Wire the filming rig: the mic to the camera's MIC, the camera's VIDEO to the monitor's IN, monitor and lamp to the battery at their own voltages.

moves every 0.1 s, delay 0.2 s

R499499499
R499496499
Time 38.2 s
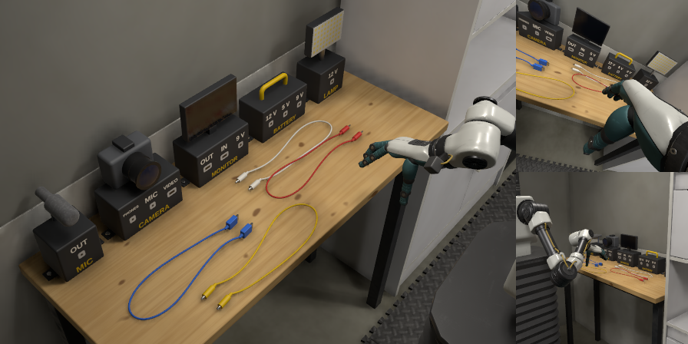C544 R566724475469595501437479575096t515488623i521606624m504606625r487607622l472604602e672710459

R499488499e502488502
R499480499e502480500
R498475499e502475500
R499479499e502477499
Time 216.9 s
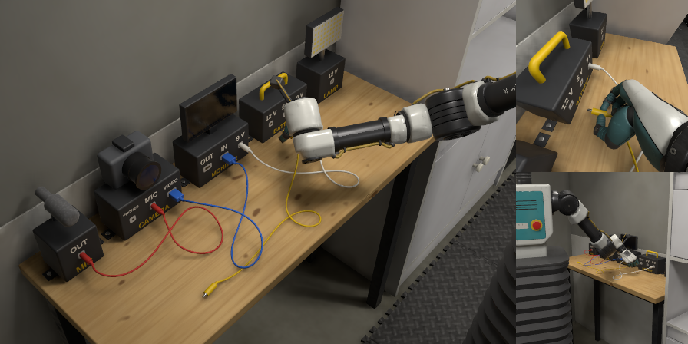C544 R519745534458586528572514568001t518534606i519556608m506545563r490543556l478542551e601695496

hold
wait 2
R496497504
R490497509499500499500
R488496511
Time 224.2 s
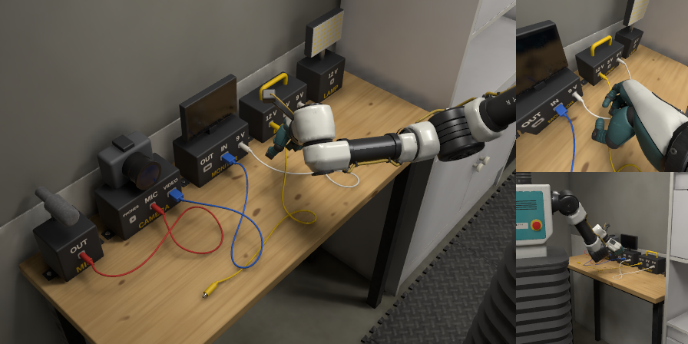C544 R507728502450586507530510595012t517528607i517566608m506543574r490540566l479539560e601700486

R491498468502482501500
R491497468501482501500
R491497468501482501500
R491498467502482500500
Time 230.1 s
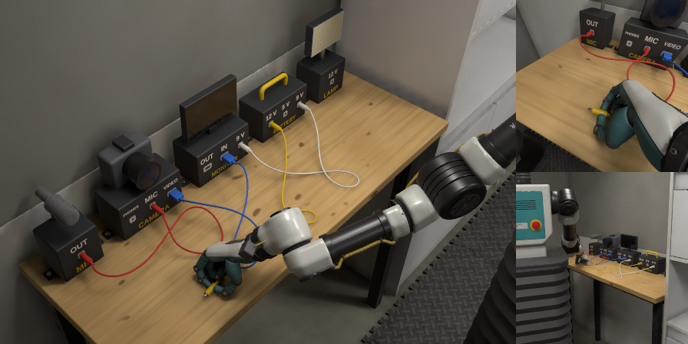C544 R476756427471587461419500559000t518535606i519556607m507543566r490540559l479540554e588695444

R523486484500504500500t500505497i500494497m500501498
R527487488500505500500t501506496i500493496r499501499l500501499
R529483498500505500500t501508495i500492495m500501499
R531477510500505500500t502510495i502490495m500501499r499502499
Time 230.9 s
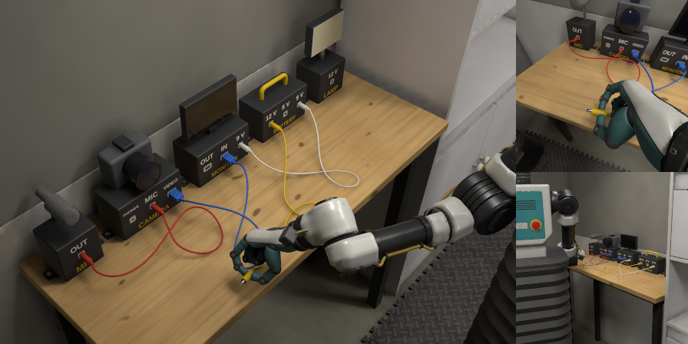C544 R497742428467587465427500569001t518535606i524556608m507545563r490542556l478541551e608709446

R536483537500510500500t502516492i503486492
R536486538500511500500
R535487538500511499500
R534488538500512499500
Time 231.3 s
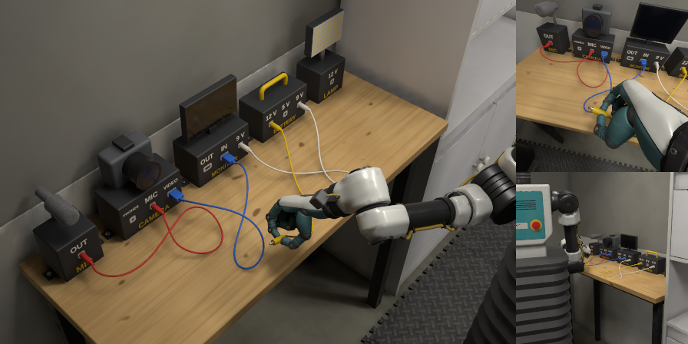C544 R512734444462587469437500578000t518536606i519556608m507545563r490543556l478541551e620714457

R534488538501512500500
R532489535501511500500
R527490529500509500500
R518493519500506500500
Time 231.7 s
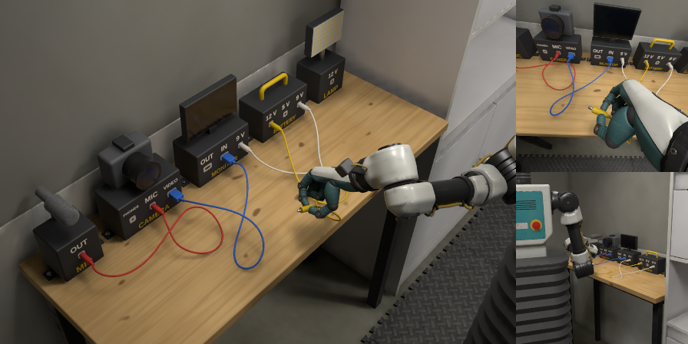C544 R527729461458587476451500587000t518536606i519556608m507545563r490543556l478541551e630715471

R507496508t502513493i503486492
Rt501508495i502491495r500501499l500501499
R499499498t501506496i501493496
hold
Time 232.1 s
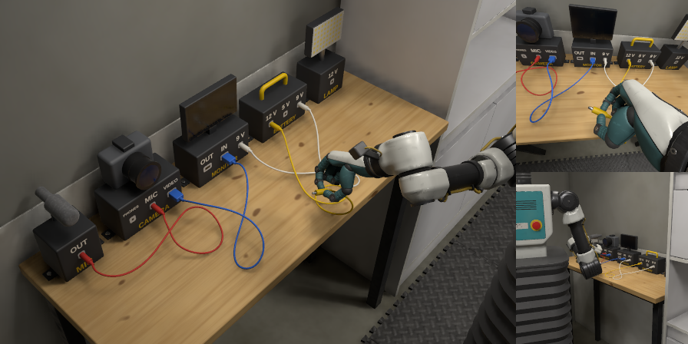C544 R533727468456587479458500591000t518536606i519556608m507545563r490543556l478541551e635713482

hold
hold
R499499499
hold
hold
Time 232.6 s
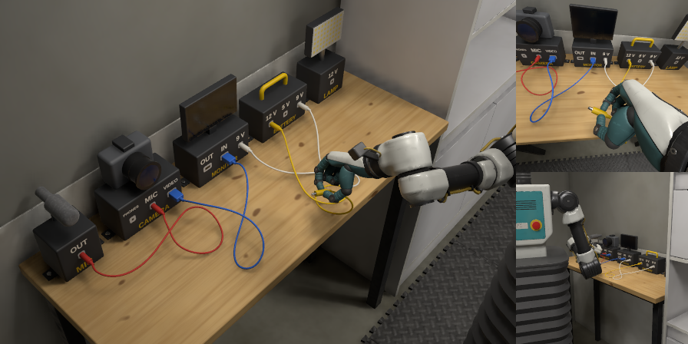C544 R533727468456587479458500591001t518535606i519556608m507545563r490543555l478542550e635713482

hold
B500500496
B500500484
R501499499 B500500467
R501499499 B500500452
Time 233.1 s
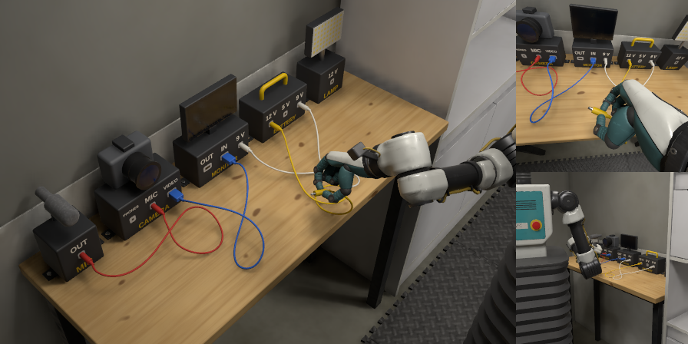C544 R532727468456587479458500591001t518535606i519556608m507545563r490543555l478542550e635713482

B500500441
B500500436
B500500434
B500500439
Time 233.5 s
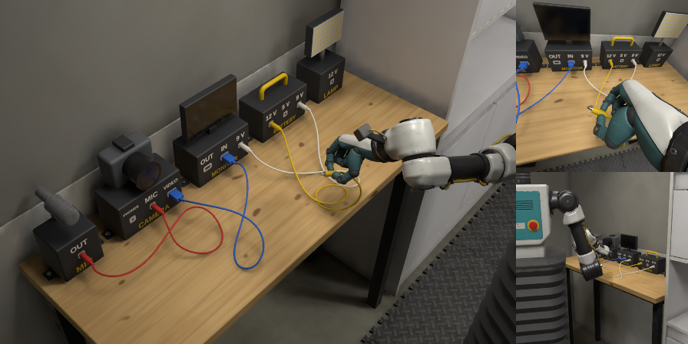C544 R540727485454587485470500596001t518535606i519556608m507545563r490543555l478542550e644713485

B500500449
B500500462
B500500478
hold
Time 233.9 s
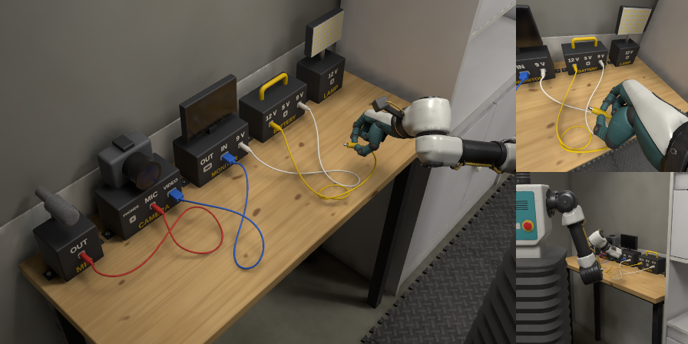C544 R555727506452587494489500599001t518535606i519556608m507545563r490543555l478542550e657713487

hold
hold
hold
hold
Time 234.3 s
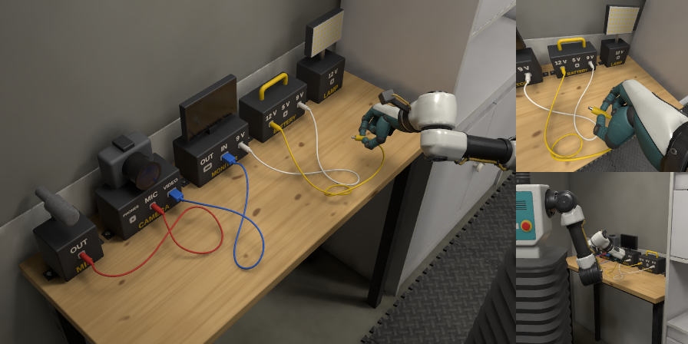C544 R559727511451587496492500600001t518535606i519556608m507545563r490543555l478542550e660713487

R502499509499504500500
R504500521498508499500
R506502534498511499500
R508503542497514498500
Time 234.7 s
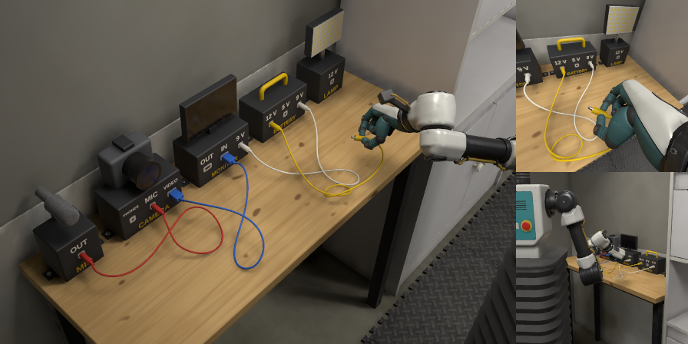C544 R559727512451587497495501600001t518535606i519556608m507545563r490543555l478542550e660713489

R509503546496516498500
R509503547496517499500t501508497i502492496l500500501
R509503547497517498500t500507497
R508502547497516498500
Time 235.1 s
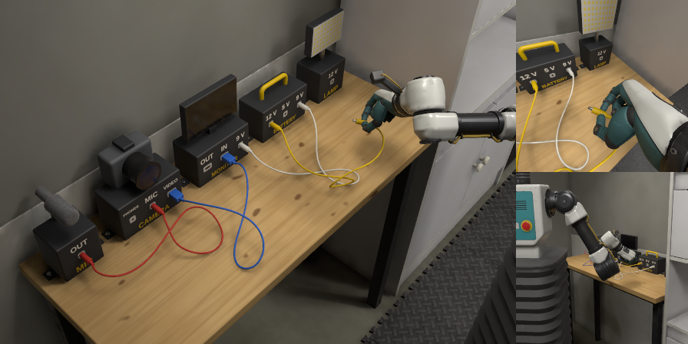C544 R562729529453588502514506599001t518535606i519556608m507545563r490543555l478542550e660703508

R508502547497516498500t501509496i501491495
R507505547497517498500t501511495i501490494
R502510546497516498500t501512494i501488493
R497515545497514499500t501510495i501490494
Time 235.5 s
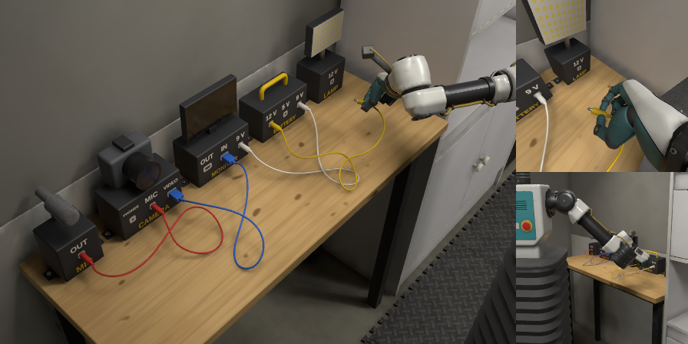C544 R566731551456590508538510592001t518535606i520556608m507545563r490543555l477542551e658689525

R492519541497512499500t501512494i500488493
R488522534498511499500t502514492i501487491
R489519525499508499500t502515491i502485490
R492514516500505499500t502516491
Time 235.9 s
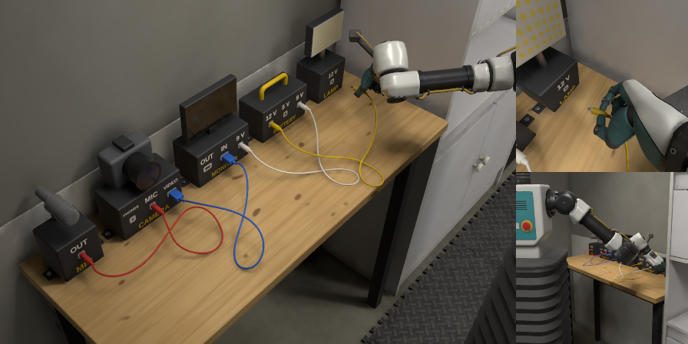C544 R566738571460591513557514581001t518535606i520556609m507545563r490543555l477542551e649688524

R496506507
R499501500
Rt502514493i503487492
Rt501509496i502491495l501500500
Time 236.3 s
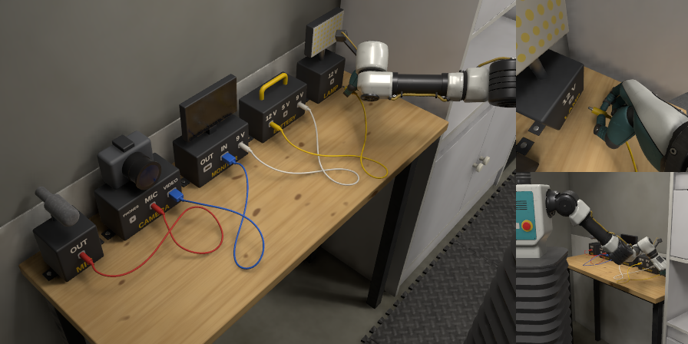C544 R562745579463592515564514575000t518535606i519556608m507545563r490543555l477542551e637692518

Rt501507497i501493496
hold
hold
hold
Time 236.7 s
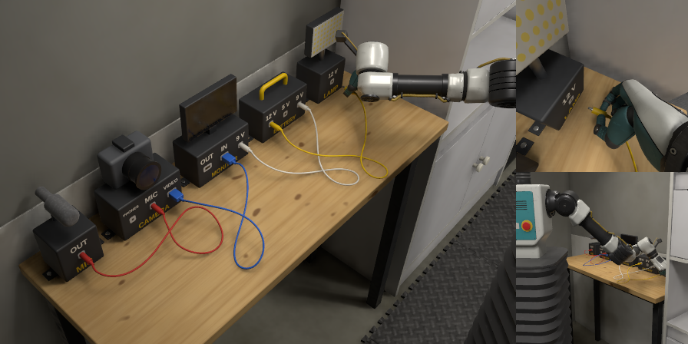C544 R562745579463592515564514575001t518535606i519556608m507545563r490543555l478542551e637692518

hold
R495498504504501498500
R489498509509501495500
R486498510511501494500t501508496i502492495
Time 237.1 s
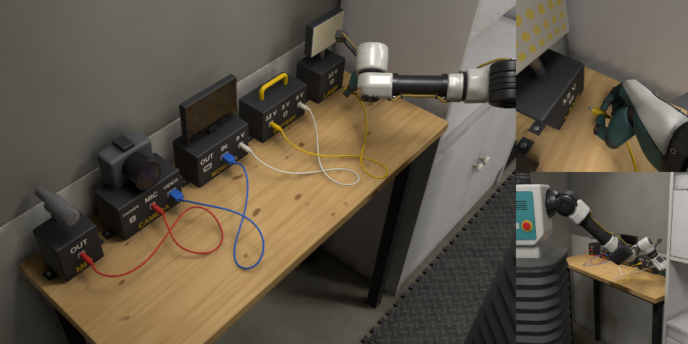C544 R562745580463592516564513575001t518535606i518556608m507545563r490543555l478542551e637692518

R487499509510501495500t501510495i502490494
R491499506506500497500t501511494i502489493
R496498503t502513493i503488492
R499497502t501512494i502489493
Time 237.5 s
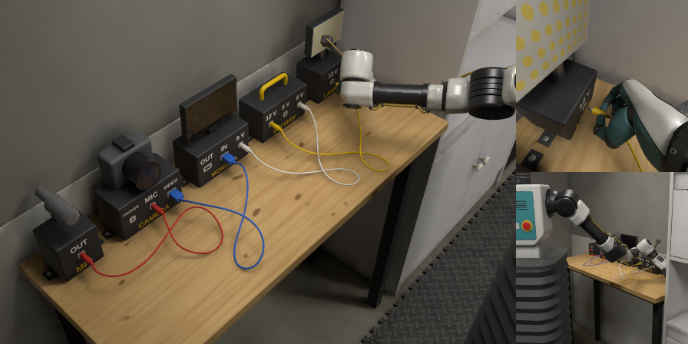C544 R556745585470591528566498575001t518535606i519556608m507545563r490543555l478542551e625693511

R498497502t501507497i501493496
R497498502
R497498502
Rt501509496i501491495
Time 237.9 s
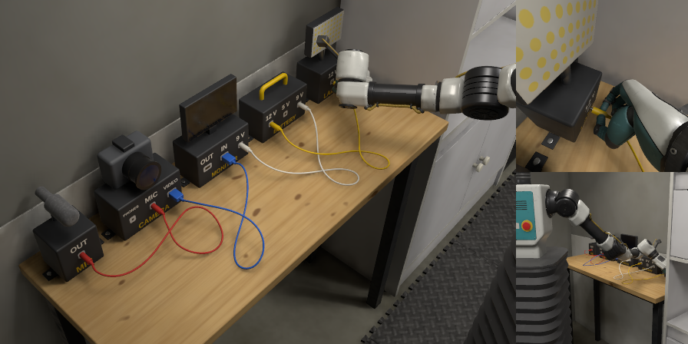C544 R555745586471591529566497575001t518535606i519556609m507545563r490543555l478542551e621692509

Rt502510495i502489493
Rt502512494i502488492
Rt503513493i503487491
Rt502514492i501485489
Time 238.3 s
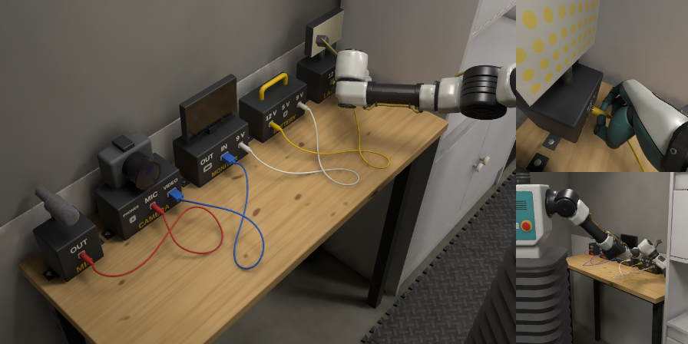C544 R555745587471591529566497575001t518535606i520556609m507545563r490543555l478542551e619691509

Rt503515492i501484489
Ri503485490
hold
R499497500t504521487i505479485r500500501l500499500
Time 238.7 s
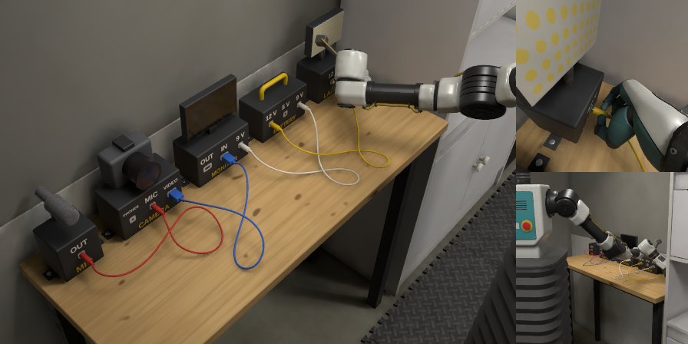C544 R555745587471591529566497575000t517535606i518556608m507545563r490543555l478542551e619691509

R498497501t504523486i505478483
R497497502t505523485i505477482
R496497502
R495496503
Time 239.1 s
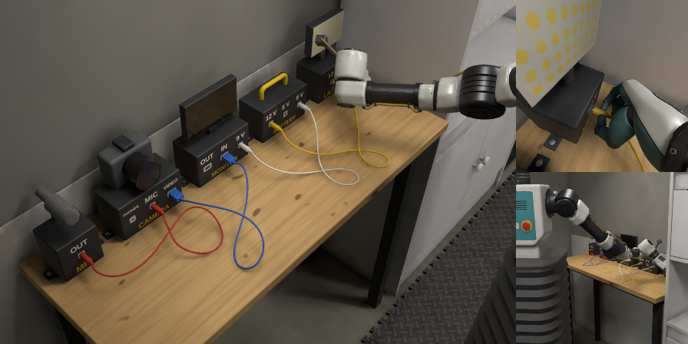C544 R555745587471591529566497575000t516536606i518556608m507545563r490543556l478542551e618691509

R494496504r500500499
R494496505
R493496505
hold
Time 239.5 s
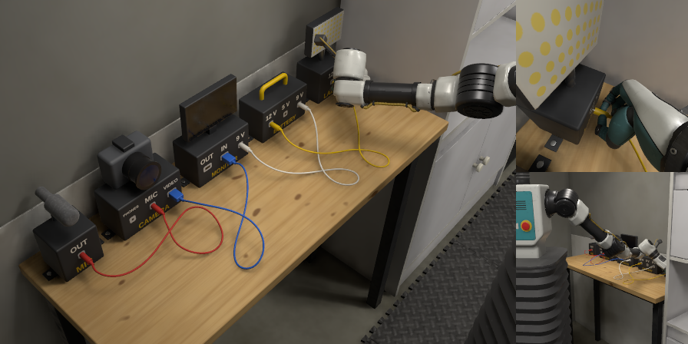C544 R554745588471591529566497575000t516536606i519556608m507545563r490543556l478542551e616690508

hold
R497496502501500501500t505522486i505478484
R499496500t505520488i505480486
R501497498t504519489i504481487
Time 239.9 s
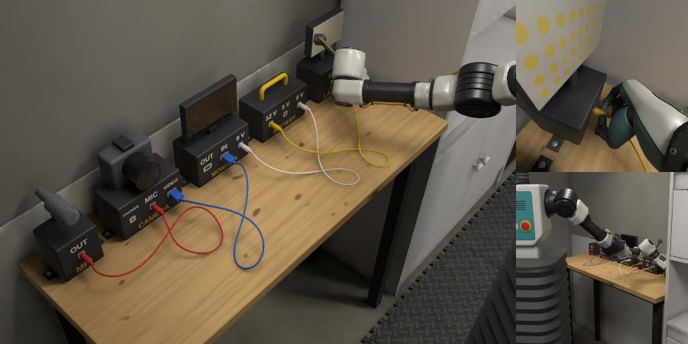C544 R554745588471591529566497575000t515536606i519556608m507545563r490543556l478541551e615689508

R503497496t504518489i504482487
R503497496t504517490i504483488
R502497496t503515491i503484489
Rt502511495i502488493m500500499l501501500
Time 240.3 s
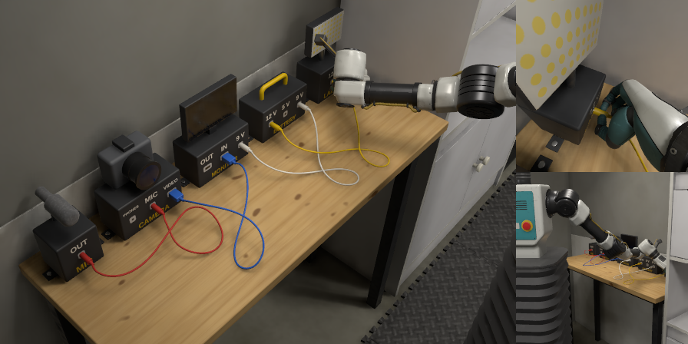C544 R554745588470591530566497575000t516536606i519556609m507545563r490543556l478541551e618691509

hold
Rt501513493i501486491
R501497498t501515491i499484488m500500501
R502497497t501516490i500483487
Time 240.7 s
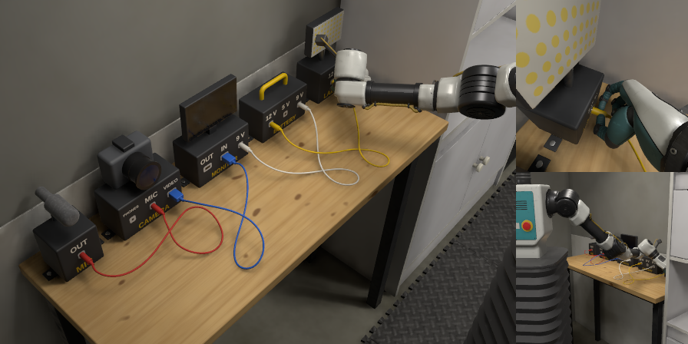C544 R555745587471591530566497575001t518535607i523556610m507545562r490543556l478542551e619691509

hold
hold
Rt502515491
R502497498
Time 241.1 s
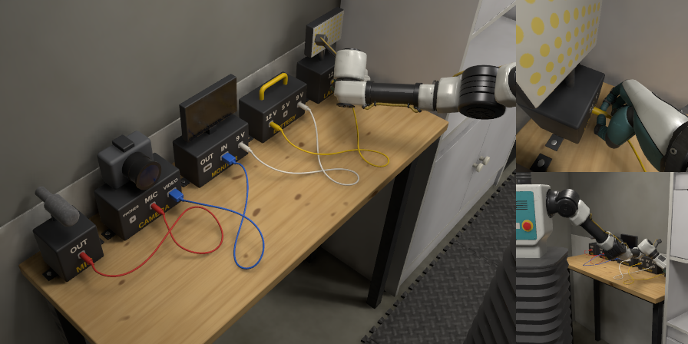C544 R554745587470591530566497575000t517536606i518556609m507545563r490543556l478542551e619691509

hold
hold
hold
hold
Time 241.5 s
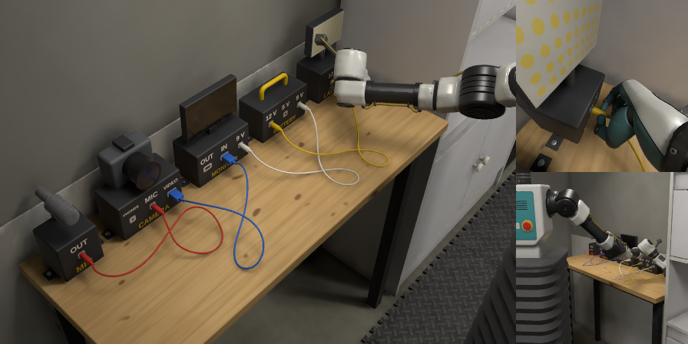C544 R554744587470591530566497575000t517536607i518556609m507545563r490543556l478542551e619691509

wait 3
Rt501515491i504484489
Rt501507496i502492495
Rt500499500i500500501
Rt500497500i500502500
R502498499t500495500i499504499
Rt499489500i498513498m500499503r500498502l500498502
Rt498482503i497523500m500499506r500499504l500499503
Rt498481512i497527514m500500506r500498507l501498506
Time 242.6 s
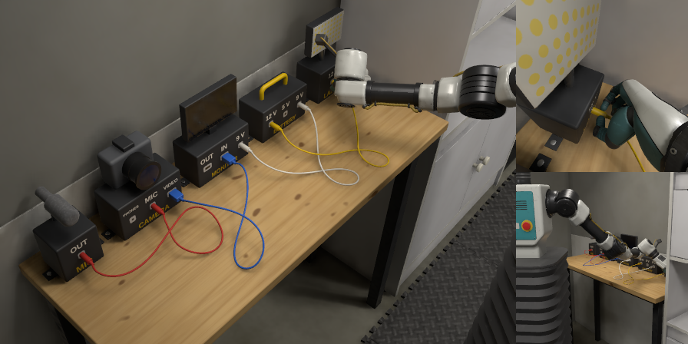C544 R554744587470591530566497575006t517531607i518560609m507545563r490543556l478542551e619691509

Rt499478516i499526516m500500506l500500504
Rt501482513m500500505r500500504l500499502
Rt500489505m500499504r500500502l500500502
Rt499496501i500500501r500500502
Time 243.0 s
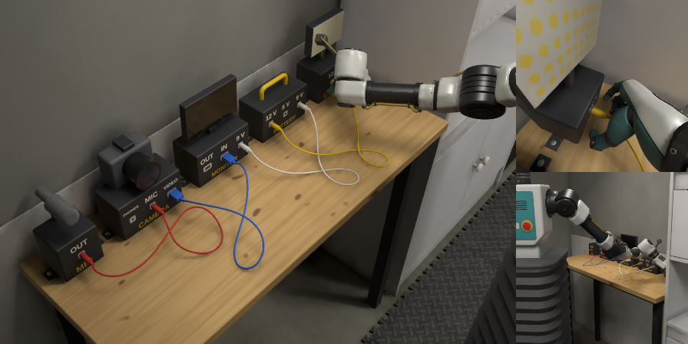C544 R554744587470591530566497575048t516506621i515594624m507544571r490541563l478540556e619691509

Rt499498500r500500502
Rm500500501r500500502l500500501
Rt500499500r500499501
hold
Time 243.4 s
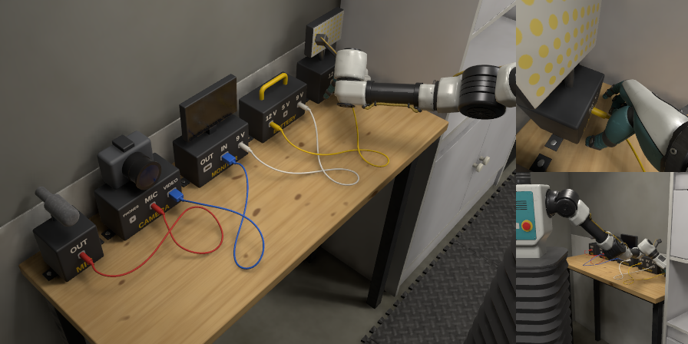C544 R554744587470591530566497575056t515498624i515596625m507543574r490541565l478540558e619691509

Rl501499501
R503492497
R505484495
R508478492
R511474490
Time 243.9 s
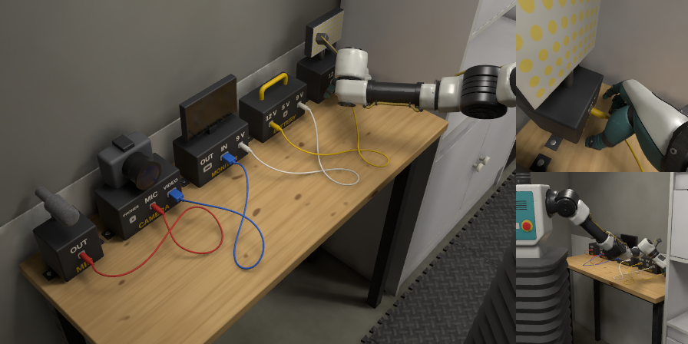C544 R555743587470591530566497575057t515497624i515596625m507543574r490540566l479539559e620691509

R516473485
R522473479
R528476474
R531480471
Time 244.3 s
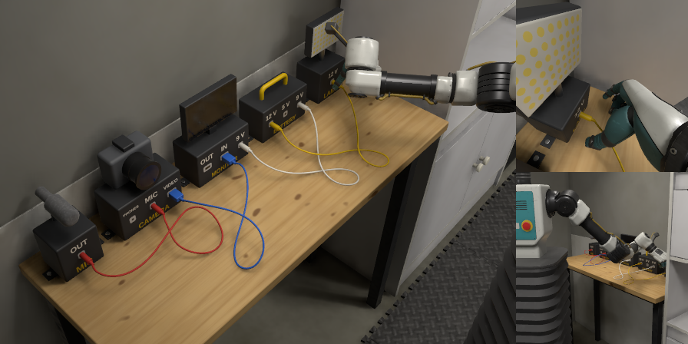C544 R560732582470591530566497575057t515497624i515596625m507543574r490540566l479539559e630692515

R532485469
R532488470
R527491475
R519493481
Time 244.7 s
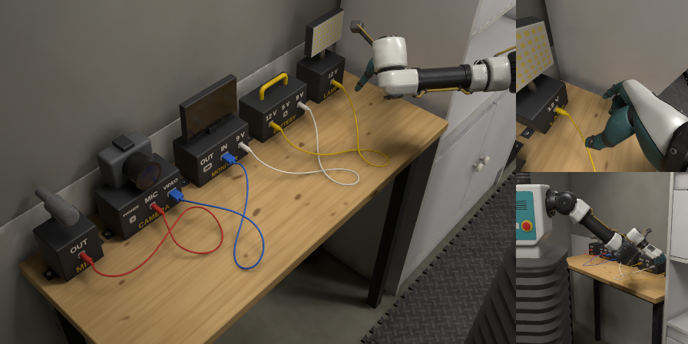C544 R573725569470590530566497575057t515497624i515596625m507543574r490540566l479539559e649688525

R511496488
hold
R500499498
hold
